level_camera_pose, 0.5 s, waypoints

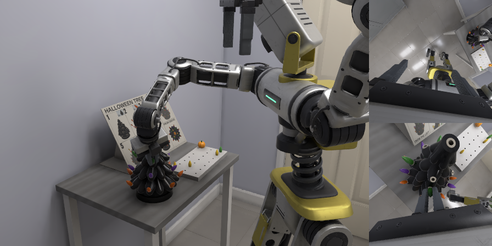R -109 500 1029, 3 89 46, 86 -26 44, 12. L 104 78 691, 0 100 0, -14 0 99, 110. Base. Camera 669, 0 34 94, 100 0 0
R473625507503589546586474544012 L526520423500600500486500599110 B500500500

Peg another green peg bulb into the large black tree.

R473626508503589546586474544026
